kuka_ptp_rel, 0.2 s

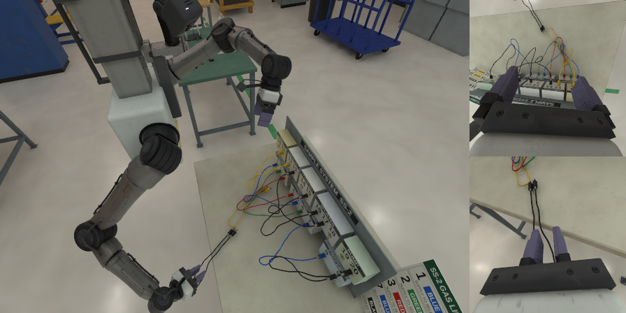R joints -57 9 48 99 -65 71 -108, 44 -472 67, 76 45 -47, 51 -86 0, 21. L joints 117 -3 -97 80 140 -79 64, 401 -166 524, -34 -21 -92, 17 94 -28, 94. Torso joints 510. Base. Camera 175 -768 1033, 13 66 -74, 96 -26 -6

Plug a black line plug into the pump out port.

R: PTP_REL {A1 1.42, A2 -1.51, A3 -3.01, A4 5.38, A5 -4.44, A6 -3.88, A7 4.31}
R: GRIP(17.6)
L: PTP_REL {A1 -0.03, A2 -0.04, A3 -0.01, A4 0.06, A5 0.00, A6 0.10, A7 0.05}
